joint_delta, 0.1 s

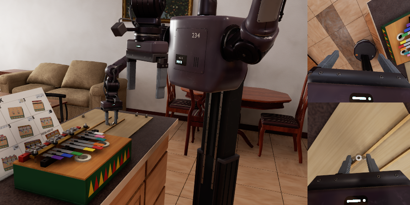R joints 89 124 -128 105 -51 -9 -15, 130 -555 58, 1 0 -100, 99 -13 1, 41. L joints 143 31 -132 103 -71 40 152, 476 185 410, 0 0 -100, 0 -100 0, 110. Torso joints 919. Base. Camera 906 743 548, -62 -75 -24, -78 63 5

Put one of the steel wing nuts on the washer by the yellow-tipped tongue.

R517448532527448487512490 L496499500499502498501500 T502 B500500500
